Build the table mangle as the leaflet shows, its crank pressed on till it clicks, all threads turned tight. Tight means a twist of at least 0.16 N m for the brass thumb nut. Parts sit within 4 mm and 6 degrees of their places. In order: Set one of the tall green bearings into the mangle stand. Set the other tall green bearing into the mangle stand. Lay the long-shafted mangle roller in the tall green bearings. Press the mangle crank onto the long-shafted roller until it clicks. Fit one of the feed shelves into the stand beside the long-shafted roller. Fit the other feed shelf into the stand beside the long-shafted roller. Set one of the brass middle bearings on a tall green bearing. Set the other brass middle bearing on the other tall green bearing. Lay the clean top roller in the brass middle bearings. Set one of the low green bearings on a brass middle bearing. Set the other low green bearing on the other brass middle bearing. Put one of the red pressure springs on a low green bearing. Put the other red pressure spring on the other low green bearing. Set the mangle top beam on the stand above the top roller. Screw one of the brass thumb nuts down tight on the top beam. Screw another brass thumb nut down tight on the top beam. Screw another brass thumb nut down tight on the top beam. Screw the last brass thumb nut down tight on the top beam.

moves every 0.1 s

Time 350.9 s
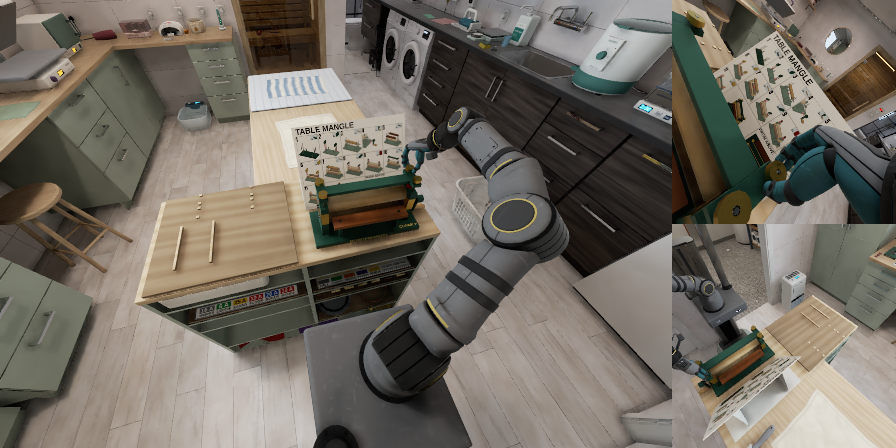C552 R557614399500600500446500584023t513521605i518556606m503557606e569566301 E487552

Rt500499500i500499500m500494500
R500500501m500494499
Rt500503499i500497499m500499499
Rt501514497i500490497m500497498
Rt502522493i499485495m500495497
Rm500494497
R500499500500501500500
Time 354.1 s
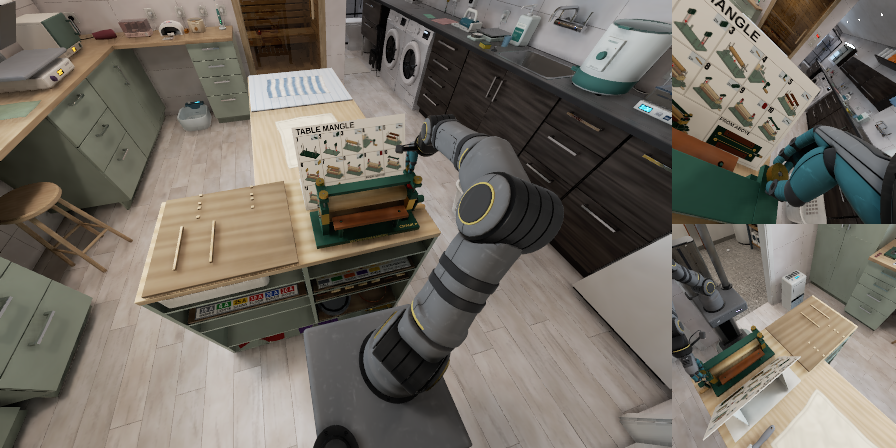C552 R557614400500600500516500599018t511523604i518552605m503554606e551552296 E487552

R505500498499514500500
hold
R502500500500498500500
hold
hold
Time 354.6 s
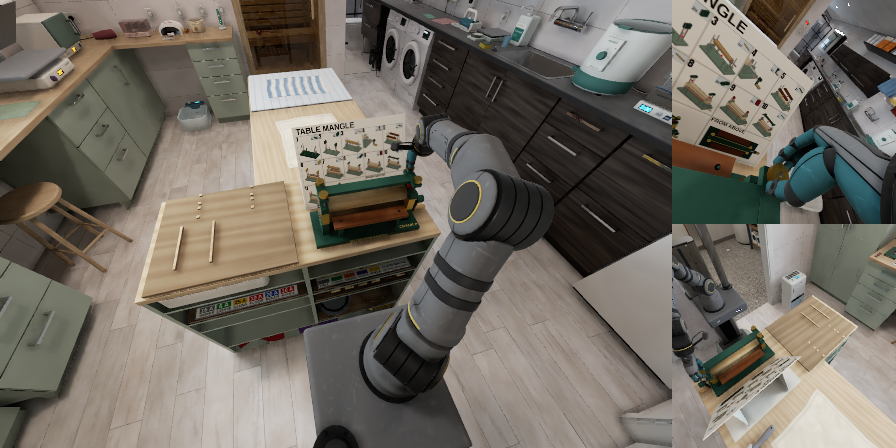C552 R557614400499600500524500597018t511523604i518552605m503554606e548551297 E487552

hold
hold
R501500500500500500500t512527489m501488495
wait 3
R500500500500500500500
hold
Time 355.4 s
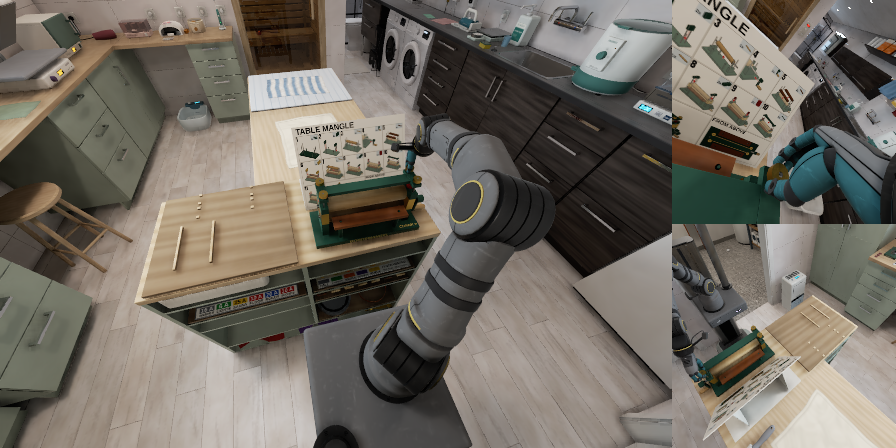C552 R557614400499600501523499597018t512522604i518552605m503554606e548551297 E487552

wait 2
Rt510525490i499485494m500489495
Rt505512497i499493498m500495498
Rt500499500i500501500m501500500
Rm501501500
Rt501498500i499502500m500502500
Rt501498500i499502500m500502500
Rt501497500i500504500m500504500
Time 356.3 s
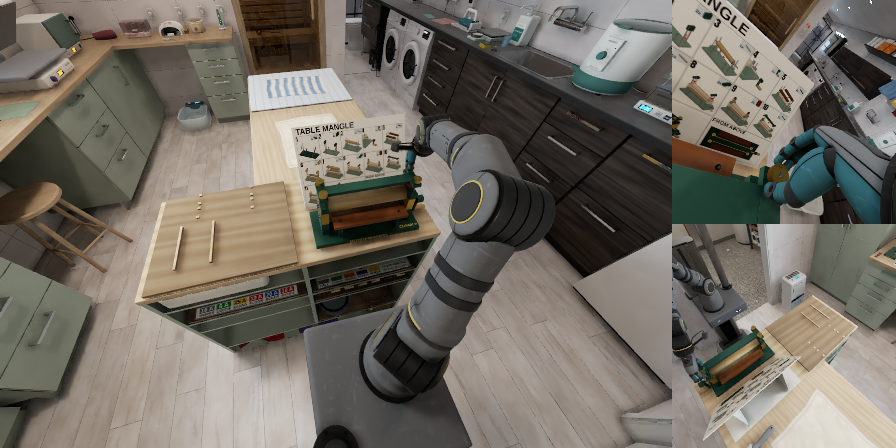C552 R557614400499600501523499597023t512520604i518555606m503557606e548551297 E487552

Rt501494500i500509500m500507500
Rt500496500i500510500m500505500
Rt500498500i499506500
R500499500i499501500
R501490497499501500500
